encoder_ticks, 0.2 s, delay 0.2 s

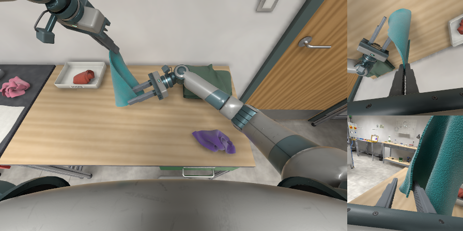R joints 44 11 -58 80 116 -62 -76, 509 200 997, -37 91 -18, 92 38 0, 42. L joints 115 54 -103 127 84 -70 -127, 580 215 1190, 43 -18 -89, 38 93 0, 4. Torso joints 801. Base. Head 0 60. Camera 123 2 1509, 50 0 -87, 0 -100 0
2552,2168,1390,2958,3368,1342,1185,42,3359,2662,876,3494,3006,1255,606,4,801,0,0,2048,2049,2729

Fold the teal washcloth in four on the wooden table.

2553,2165,1390,2952,3370,1337,1182,35,3359,2662,876,3494,3007,1255,606,6,801,0,0,2048,2049,2729
